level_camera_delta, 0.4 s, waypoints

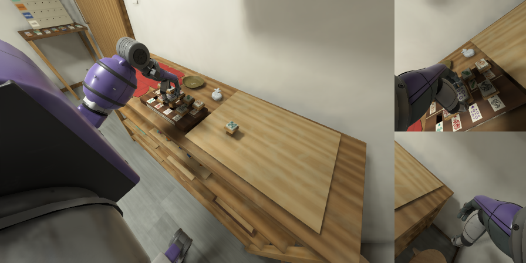R 571 279 15, 0 100 0, 52 0 86, 46, tips 15 16 124, 23 77 125, 6 77 125, -10 40 66. L -112 345 481, -3 100 -4, -62 -4 -79, 37, tips 16 -20 124, 24 -72 126, 7 -72 125, -10 -43 56. Base. Head 41 50. Camera 1230, 0 77 64, 100 0 0

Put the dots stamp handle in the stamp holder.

R500500500500500500501t500500500i500499500m500499500r500500500 L498502499499500498486t502479495i499512497m500509497r500500500 B500500500
